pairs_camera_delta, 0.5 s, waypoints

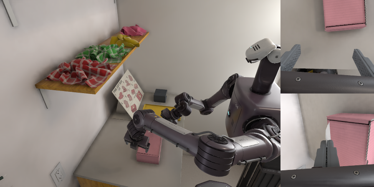R 111 195 1101, -71 50 50, 67 69 26, 0. L -17 275 887, 0 60 80, 92 31 -23, 100. Base. Camera 911, -5 -85 -53

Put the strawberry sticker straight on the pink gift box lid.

R: position x=-29 y=+46 z=-31 rotation rx=+0.0 ry=-0.4 rz=-0.3 grip=+1 | L: position x=-1 y=+1 z=+0 | base forward=+0 left=+0 turn_left=+0.0
